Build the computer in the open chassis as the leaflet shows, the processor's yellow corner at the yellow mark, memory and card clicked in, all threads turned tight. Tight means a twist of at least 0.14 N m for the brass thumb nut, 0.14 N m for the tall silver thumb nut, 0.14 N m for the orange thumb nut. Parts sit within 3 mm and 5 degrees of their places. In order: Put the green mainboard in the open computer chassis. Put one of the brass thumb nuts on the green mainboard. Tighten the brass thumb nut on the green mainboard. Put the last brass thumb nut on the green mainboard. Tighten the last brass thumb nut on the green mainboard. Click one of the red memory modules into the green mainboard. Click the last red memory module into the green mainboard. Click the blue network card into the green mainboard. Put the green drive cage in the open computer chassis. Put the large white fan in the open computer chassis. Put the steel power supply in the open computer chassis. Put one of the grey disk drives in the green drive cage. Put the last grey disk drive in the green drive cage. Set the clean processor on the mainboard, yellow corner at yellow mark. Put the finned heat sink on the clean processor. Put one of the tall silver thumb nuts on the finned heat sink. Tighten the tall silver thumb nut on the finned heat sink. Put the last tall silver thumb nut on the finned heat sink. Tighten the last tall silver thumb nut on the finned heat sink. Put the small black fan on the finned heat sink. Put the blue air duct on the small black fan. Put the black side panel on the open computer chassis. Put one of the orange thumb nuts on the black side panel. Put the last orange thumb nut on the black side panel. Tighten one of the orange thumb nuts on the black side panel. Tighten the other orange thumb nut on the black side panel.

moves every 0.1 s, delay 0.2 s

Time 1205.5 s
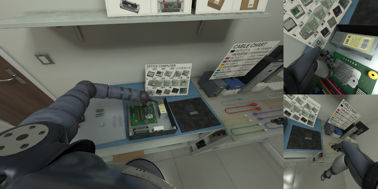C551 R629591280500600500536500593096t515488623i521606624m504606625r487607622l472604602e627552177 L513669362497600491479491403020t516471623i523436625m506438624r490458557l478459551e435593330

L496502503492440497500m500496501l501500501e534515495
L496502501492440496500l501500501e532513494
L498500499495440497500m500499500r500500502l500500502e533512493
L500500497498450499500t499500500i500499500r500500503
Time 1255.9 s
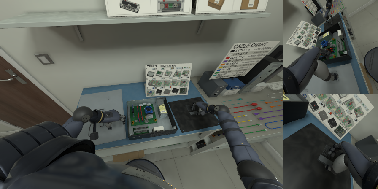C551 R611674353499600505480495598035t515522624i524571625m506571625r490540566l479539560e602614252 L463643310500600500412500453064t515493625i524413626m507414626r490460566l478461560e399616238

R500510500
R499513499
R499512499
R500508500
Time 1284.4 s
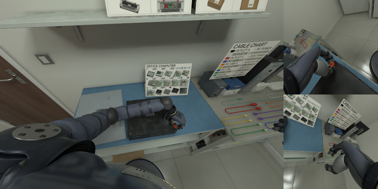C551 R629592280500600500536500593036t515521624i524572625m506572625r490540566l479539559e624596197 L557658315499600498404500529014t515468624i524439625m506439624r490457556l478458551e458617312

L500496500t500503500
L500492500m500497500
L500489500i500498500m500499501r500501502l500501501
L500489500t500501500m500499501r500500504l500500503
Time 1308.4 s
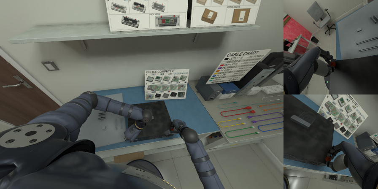C551 R557672315500600500508500600011t514533624i524560625m506558624r490543556l478541551e577634214 L482672304500600500583500555010t513465624i524440625m506442624r490457556l478458551e432600325

R497500502500476500500t500498500i501502500m500503500 L498500502501475500500t500502500i500497500m500497500
R497500501500454500500t500497500i501503500m500504500 L499500501501454500500t501502500i500496500m500496500
R499500500500444500500t501497500i500504500m500504500 L499501501500444499500t501502499
R501500500500443500500t501497500i500503500e550468532 L500501501500441499500t501502499i500499499
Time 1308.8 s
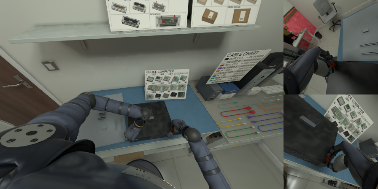C551 R557672315501600500474500597017t513530624i525562625m506561624r490543556l478541551e591629217 L482672304499600500560500580016t512469624i524437625m506439624r490457556l478458551e427601323

R501500500500443501500 L500500500500441499500
R500499500500443501500t501500500i500502500m500502501r500499502l501498502e516480543 L500499500500441499500t501502500i500499500m500499500r500502502l500501502
R501498500500442501500t501500500m500502501r500498506l500498505 L500500501500440500500t501502501m500498500r500501504l500501503
R499499500500440501500i499501500m500502501r500498504l501498505 L500500501500439500500t501502501r500503504l501503504e456484474
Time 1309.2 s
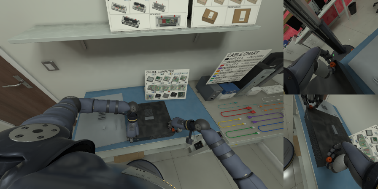C551 R557673315501600500411501545022t514527624i525565625m506564624r490543556l478541551e606618233 L482672304500600500480500598020t513471623i524436624m506437625r490457556l478459551e409599314

R499499501500443501500r500497504l500499503 L500500501501442499500i500499501m501498501r500501506l501501505
R499499501499447501500m500501500r500498503l500500502 L499499501501446499500r500500504
R500499500499451500500r500499503l500500502 L500499500500451498500t501500500r500500504l500500503
R500499500499456500500r500500502 L501498501500455498500e478497472
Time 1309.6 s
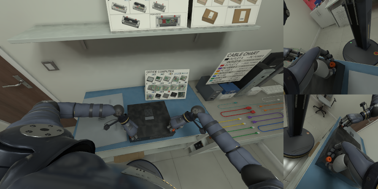C551 R557672315500600501407500464024t515527624i524566625m506566625r490539562l478539556e602612254 L482673304498600500414499551024t514473624i524434625m506434625r490460563l479461557e393593303

R500499500499459500500r500500502l501500502 L501498501500458499500r500500502l500500502
R500499500500464500500 L500499500501463499500
R500499500500479500500r500501501l500500502 L501498501501478499500r500500501
Rr500501501l500500501 L501498501
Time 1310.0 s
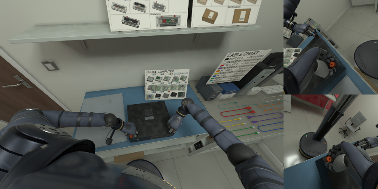C551 R557672315499600500444500417024t515527624i524566625m506566625r490539565l479539559e595607267 L482673304499600500400499493024t515473624i524434626m507434625r490459565l478461559e386594292

L501499501500498499500
R501500501500500499500
hold
Rt500504500i500496500m500496500 Lt500495500i499506500m500505500
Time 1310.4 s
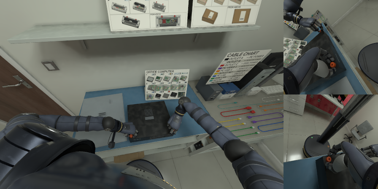C551 R557672315500600500450500414024t515527624i524566625m506566625r490540566l479539560e593607268 L482672304500600500401500486024t515473624i524434626m507434625r490460566l478461559e385594290

hold
Rt500504500i500496500m500496500 Lt500495500i500506500m500506500
Rt500504500i500496500m500496500 Lt500499500i500501500m500501500
R500500500500503500500t500501500i500499500m501500500 L500500500500504500500t501488496i499506497m499505497r500500499l501500499
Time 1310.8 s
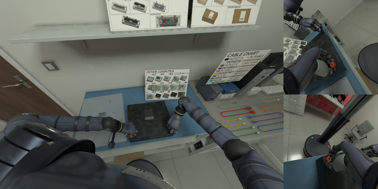C551 R557672315500600500450500414017t515531624i524563625m506562625r490540566l479539560e594607268 L482672304500600500401500485015t515469625i524439626m507439626r490460566l478461559e385594290

R500500500500517500500t501509497i499495498m500496498r500500499l500500499 L500500500500518500500t502482493i498509496m499507496r500500497l501500497
R500501500500532500500t502517494i499492497m500493497r500500497l501500497 L500500500500531500500t501484495i499508497
R500501500500539501500m499494497 L501499501500537500500t502482494i498511497m500507497r500500497e513496525
R500500499500542501500t503514495i499494498m500496498r500500497l501501497 L501499500500542500500t502476490i498514495m500510495r500500497l500500498
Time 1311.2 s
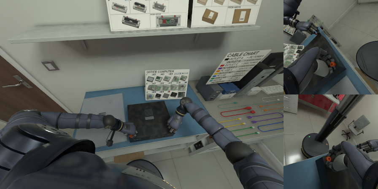C551 R557672315501600500430500429012t514533624i524561625m506559624r490540564l479539558e597609264 L482672304500600500401500510011t516466623i524439625m506441624r490460563l479460557e387591296

R500500499500545500500t503516495i498492498m500495498r500500497l501500497 L501499500500547500500t502473488i497516494m500511495l500500498
R499500499500550500500t504518493i498491497m500494497l500500498 L501500500500551500500r500500497l500500498
R499500499501556500500t504520492i498490496m499493496r500500497l500500498 L500500499500556500500t501474489i497516494m499512495r500500497l500499498
R499500499501558500500t504522491i498490496l500500498 L500499499499558500500t501476490i497515494m499511495l500499498
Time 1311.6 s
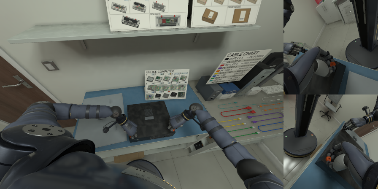C551 R557672315500600499401500489011t514534623i524560625m506558624r490540561l479539555e603614248 L482672304500600501429500570010t516465623i524440625m506442624r490460560l479460555e396595306

R499500499501556500500m500493497r500501497l500501498 L500500499499557501500t500479492i498513496m500510496r500499498l500499498
R498500499501555500500t505521492l500501498 L500500500500555501500t500484494i498510497m500507497l500499498
R497500499501554500500 L499500500500555501500t500486495i498509497m500505498r500499498
R497500500501554500500r499501499l500501499 L499500500500555501500t500491497i498506498m500503499r499499499e542502519
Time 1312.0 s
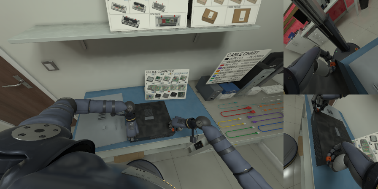C551 R557672315501600499426501567010t513534623i523561625m506558623r491541558l479540552e604620227 L482672304501600500505500600010t515466624i525440625m506442624r490459558l478459552e414600316

R497500501501556500500e444532472 L499500500501556501500r499499499l500499499
R497500501501553500500 L499500501501552500500t500492498i499505498r499499499
R497499501500534500500r500502499l500501499 L499500501500533500500t500489497i499507498m500504498r500498499
R497499501500513499500 Lt501487496i498508497m500505497
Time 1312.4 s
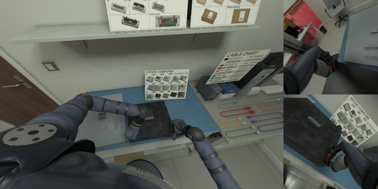C551 R557672315499600500497500600010t514534623i523560624m506558624r490541557l478541551e584632216 L482672304501600500577499564011t515467624i524440625m506441625r490458556l478458551e429601324

Lt501488496i499507498m500504498
Lt502487496m500505498
Rt505516494i499492497m499494497 Lt501489497i499506498m500504498
Rt502505498i500497499m500498499 Lt500497499i499502499m500502499
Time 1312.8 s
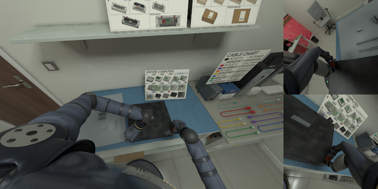C551 R557672315500600500508500600010t513534623i523560624m506559624r490543556l478542551e580633214 L482673304500600500583500556011t514467624i524441625m506441625r490457556l478458551e431601324

R497500502500495500500t500499500i500501500m500501500 L500500501500496500500t500501500i499499500m500499500e501493505
R497500502500475500500t500498500i500502500m501502500 L500500501500476500500t500502500i500498500m500498500e490491504
R497500501500455500500t500498500i500504500m500504500 L500500501500455500500t500503500i500497500m500497500
R500500501500446500500t501499500i500503500 L500500500500445500500t500504500i500496500m500496500
R501500500499445500500i500501500m500502500e547467533 L500500500500444499500
